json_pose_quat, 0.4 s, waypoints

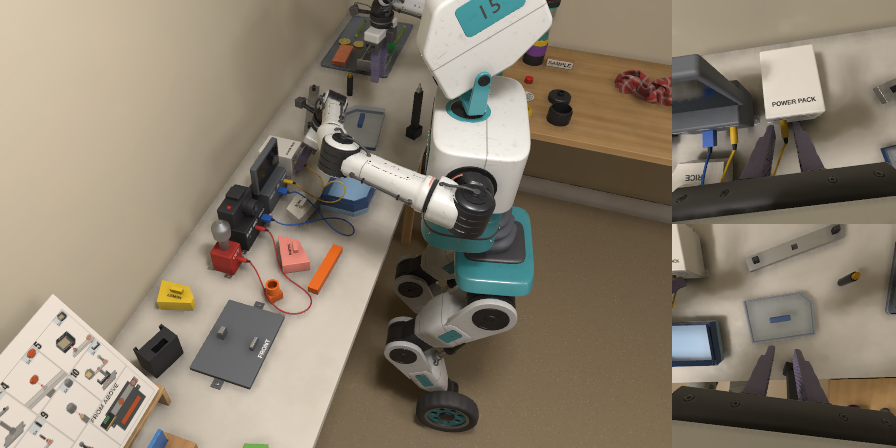R 320 -425 993, 0 0 -100, -32 -95 0, 32. L 512 -160 829, 40 -6 -91, -14 -99 0, 30. Base. Camera 177 1103 1928, 12 -68 -72, -98 -18 0
{"right": {"position": [0.320, -0.425, 0.993], "rotation": [0.000, -0.986, 0.164, -0.001], "gripper": 0.032}, "left": {"position": [0.512, -0.160, 0.829], "rotation": [0.017, 0.975, -0.069, 0.208], "gripper": 0.030}, "base": [0.000, 0.000, 0.000]}

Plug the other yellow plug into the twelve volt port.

{"right": {"position": [0.320, -0.425, 0.992]}, "left": {"position": [0.467, -0.154, 0.904]}}
